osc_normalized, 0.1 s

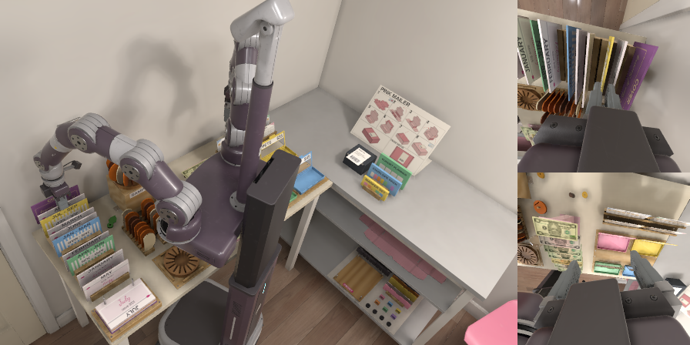R 207 -422 371, 0 1 -100, 1 -100 -1, 94. L 527 219 228, 0 0 -100, 94 -33 0, 12. Base. Camera -369 819 1434, 22 -67 -71, -89 -44 13

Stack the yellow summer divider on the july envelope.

[0.000, 0.000, 0.000, 0.000, 0.000, 0.000, -1.00, 0.001, 0.004, -0.055, 0.000, 0.000, 0.000, 0.75, 0.000, 0.000, 0.000]
